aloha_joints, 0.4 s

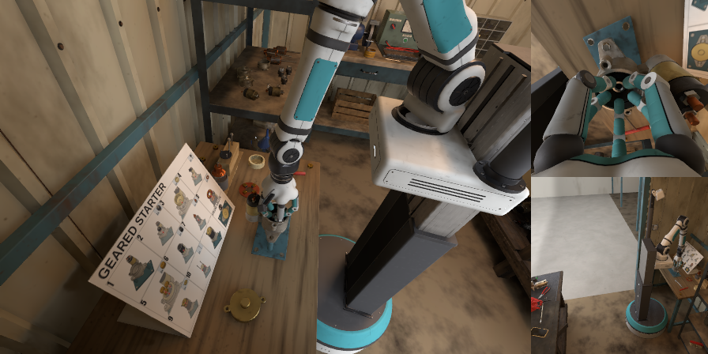R joints -32 40 129 2 12 99, 371 197 903, -2 -1 -100, 36 -93 0, 28, tips 0 -22 146, 21 -6 146, 12 18 146, -13 17 145, -21 -7 146. Torso joints 832. Camera 325 665 1498, 14 -70 -70, -96 -27 8
[-0.558, 0.696, 2.254, 0.037, 0.211, 1.720, 0.17, 0.000, -0.022, 0.146, 0.021, -0.006, 0.146, 0.012, 0.018, 0.146, -0.013, 0.017, 0.145, -0.021, -0.007, 0.146, 0.832]

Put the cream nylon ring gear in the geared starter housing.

[-0.540, 0.517, 2.410, -0.013, 0.079, 1.752, 0.39, 0.000, -0.040, 0.147, 0.038, -0.012, 0.147, 0.023, 0.033, 0.147, -0.023, 0.032, 0.147, -0.038, -0.013, 0.147, 0.832]
